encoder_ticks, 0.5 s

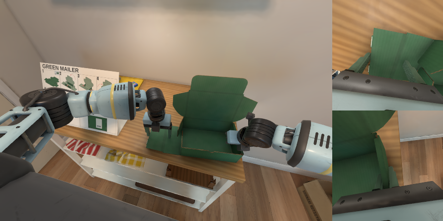R joints 101 41 -103 103 54 -63 67, 549 -186 20, 43 4 -90, 13 -99 2, 9. L joints 97 33 -91 95 79 -81 69, 497 149 26, 0 -3 -100, 11 -99 3, 91. Torso joints 460. Base. Head 15 44. Camera 157 22 531, 70 19 -69, 26 -97 0
3192,2514,881,3225,2663,1336,2809,9,3146,2426,1009,3126,2946,1125,2831,91,460,0,0,2048,2219,2549

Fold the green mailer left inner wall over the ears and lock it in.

3187,2503,875,3212,2659,1333,2807,7,3206,2377,1038,3118,3002,1072,2858,90,460,0,0,2048,2219,2549
